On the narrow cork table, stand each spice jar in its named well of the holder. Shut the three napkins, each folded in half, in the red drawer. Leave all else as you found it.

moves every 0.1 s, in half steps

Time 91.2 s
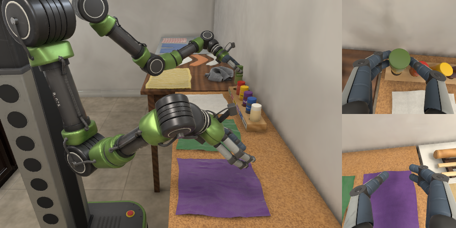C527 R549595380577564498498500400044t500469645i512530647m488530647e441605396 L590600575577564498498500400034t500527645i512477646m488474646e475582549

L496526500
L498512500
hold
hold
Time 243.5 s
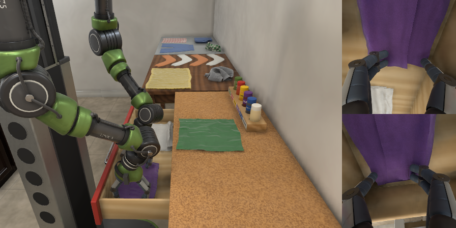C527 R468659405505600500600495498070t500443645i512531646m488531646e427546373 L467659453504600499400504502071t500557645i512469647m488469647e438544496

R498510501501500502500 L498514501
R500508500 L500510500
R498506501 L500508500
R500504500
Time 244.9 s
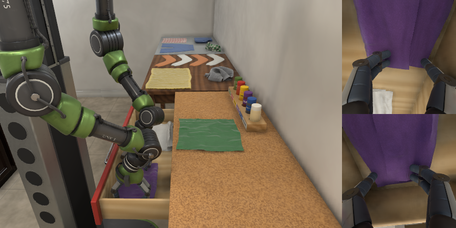C527 R469661406504600500600496498071t500443645i512531646m488531646e429546374 L467661452503600500400503502066t500557645i512475648m488474648e439544495

Li500505500m500505500
Li500505499m500505500
Li500506499m500505500
Li500506499m500505499
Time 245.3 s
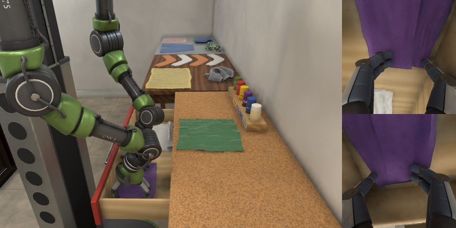C527 R469661406504600500600496498071t500443645i512531646m488531646e429546374 L467661452503600499400503502060t500557645i512481647m488480647e439544495

Lm500505499
Lm500505499
Li500502500
Ri500496500m500496500
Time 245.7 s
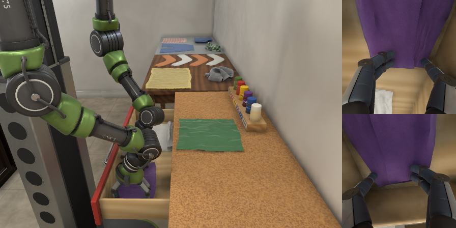C527 R469661406504600500600496498071t500443645i512531646m488531646e429546374 L467661453503600499400503502056t500557645i512485647m488484646e439544495

Ri500497501m500497501
Ri500497501m500497501
Ri500497501m500497501
Ri500496501m500496501
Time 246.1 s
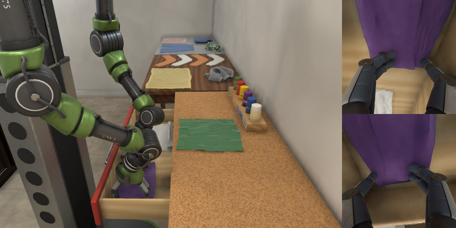C527 R469661406504600500600496498067t500443645i512527647m488527647e429546374 L467661453503600499400503502055t500557645i512485647m488485646e439544495

Ri500496500m500496500
Ri500495500m500495500
Ri500495499m500495499
Ri500495499m500495499
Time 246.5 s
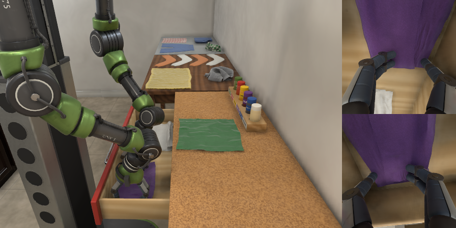C527 R469661406504600500600496498061t500443645i512521647m488522647e429546374 L467661453503600499400503502055t500557645i512485647m488485646e439544495

Ri500495499m500495499
Ri500495500m500495500
Ri500496500m500496500
Ri500496500m500496500
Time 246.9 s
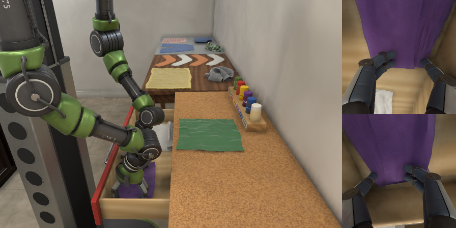C527 R469661406504600500600496498057t500443645i512517647m488517647e429546374 L467661453503600499400503502055t500557645i512485647m488485646e439544495

hold
hold
R500502500501500502500 L498502501501500502500
R502504501501500504500
hold
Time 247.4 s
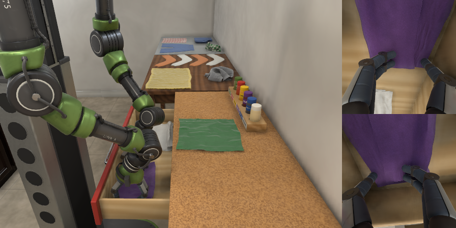C527 R469661406503600500600497498055t500443645i512515647m488515647e429546375 L467661453502600500400502502055t500557645i512485647m488485646e439544495

hold
R500502500
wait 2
Li500507497m500507497
hold
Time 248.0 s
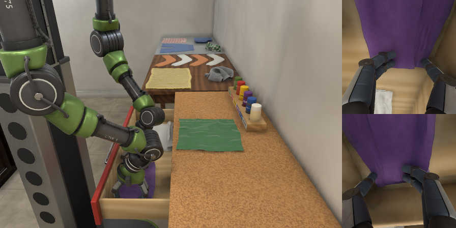C527 R469661406502600500600498498054t500443645i512514647m488514646e430546375 L467661453502600500400502502054t500557645i512486646m488486646e439544495

Li500507497m500507497
Li500507497m500507497
Li500507497m500507497
Li500507497m500507497
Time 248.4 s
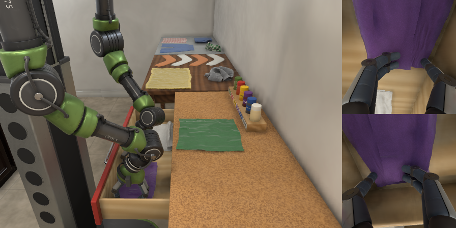C527 R469661406502600500600498498054t500443645i512514647m488514646e430546375 L467661453502600500400502502045t500557645i512495642m488495642e439544495

Li500507496m500507496
Li500506496m500506496
Li500505497m500505497
hold
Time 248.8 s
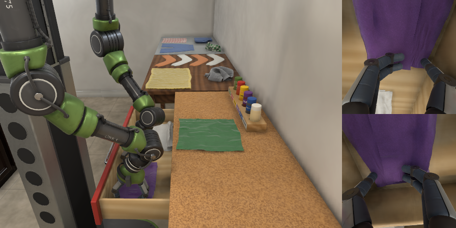C527 R469661406502600500600498498054t500443645i512514647m488514646e430546375 L467661453502600500400502502038t500557645i512503638m488502638e439544495

hold
Ri500493497m500493497 Lm500501500
hold
Ri500493497m500493497
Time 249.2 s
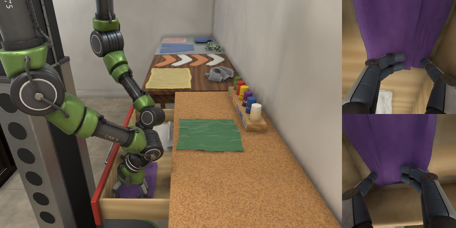C527 R469661406502600500600498498049t500443645i512509644m488509644e430546375 L467661453502600500400502502036t500557645i512504638m488504637e439544495

Ri500493497m500493497
Ri500493497m500493497
Ri500493497m500493497
Ri500493496m500493496
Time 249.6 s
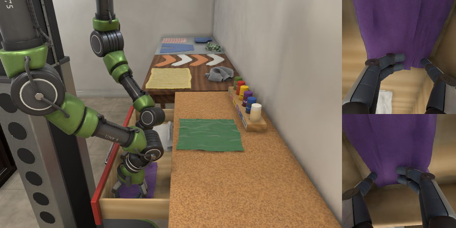C527 R469661406502600500600498498042t500443645i512501641m488501641e430546375 L467661453502600500400502502036t500557645i512504638m488504637e439544495

Rm500494496
Ri500496497
hold
hold
R498496501m500499500 L500496500
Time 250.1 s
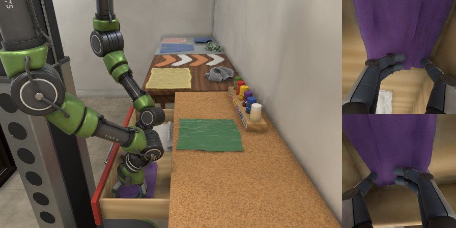C527 R469661406502600500600498498037t500443645i512497638m488497637e430546375 L467661453502600500400502502036t500557645i512504638m488504637e439544495

R498490501 L500490500
R498486499 L500486500
R499484498 L498484501
R500488500 L498488499
